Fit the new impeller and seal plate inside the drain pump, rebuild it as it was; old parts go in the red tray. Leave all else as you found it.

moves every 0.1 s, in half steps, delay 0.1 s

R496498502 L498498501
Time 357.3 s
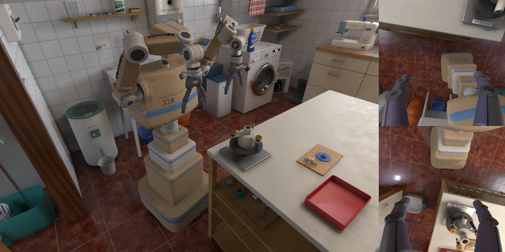C533 R501612473500600500571500570126t500426646i500574647e443544469 L557616527500600500429500430126t500575646i500426647e552545584

R496494502 L496494500
R496482502e508494494 L496482500e508492494
R497470499e514484488 L496468502e513482491
R497458499e513474491 L498458501e512472492
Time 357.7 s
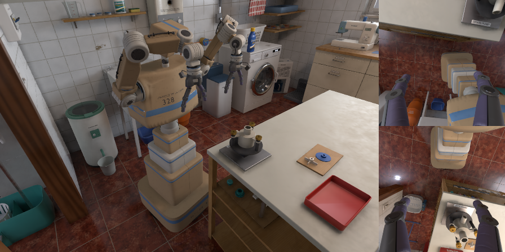C533 R501609473500600500571500570126t500426646i500574647e444543469 L557614527500600500429500430126t500575646i500426647e552544583

R498448501e513466503 L498448501e505464491
R496444502e510460506 L496444502e502462490
R496450502e505460506 L496450502e504464489
R496454500e504460504 L497452499e505462491
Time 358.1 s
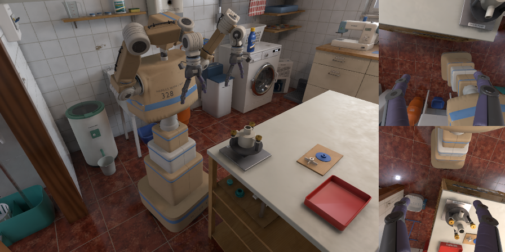C533 R501600473500600500571500570126t500426646i500574647e446536469 L557605527500600500429500430126t500575646i500426647e554536583

R496458500e503460501 L497456499e504462494
R497456499e502458504 L496454500e500458496
R498456501e502458504 L496454500e498458496
R496456502e504460503 L496456502e498458496
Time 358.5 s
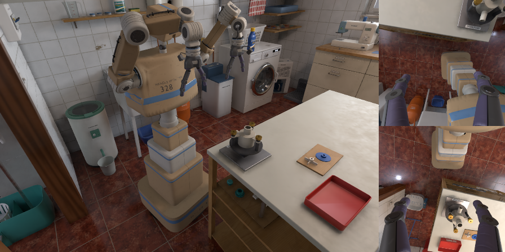C533 R501590473500600500571500570126t500426646i500574647e446526470 L557594527500600500429500430126t500575646i500426647e554528582

R496456502e503460501 L498458501e500460496
R497456499e503460501 L497456499e500460496
R497458499e503460501 L497456499e500458496
R496466502e504464494 L496464500e503462496
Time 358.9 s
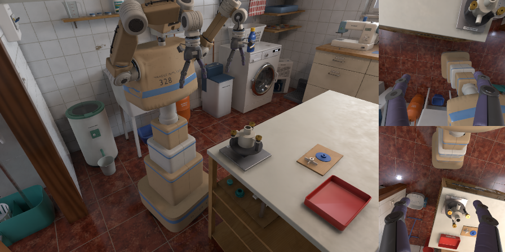C533 R501581473500600500571500570126t500426646i500574647e446517470 L557585527500600500429500430126t500575646i500426647e554519582

R496478502e502474490 L496476502e505474497
hold
hold
hold
